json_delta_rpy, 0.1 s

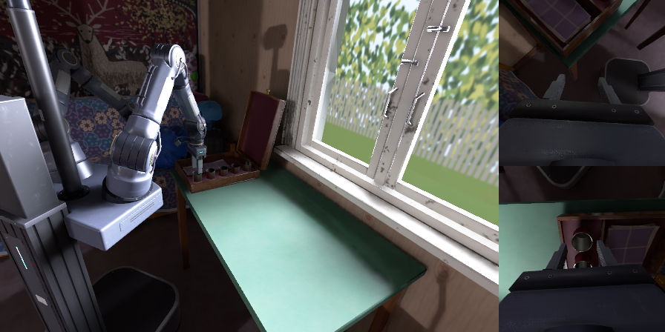R 433 -189 105, -1 0 -100, 58 81 -1, 57. L 483 120 134, 1 -57 -82, -100 -2 0, 64. Base. Camera -489 -783 669, 84 30 -45, 36 -93 6

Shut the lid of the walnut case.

{"right": {"position": {"x": 2.3, "y": -0.6, "z": 8.9}, "rotation": {"roll": -0.5, "pitch": -0.8, "yaw": 0.0}}}
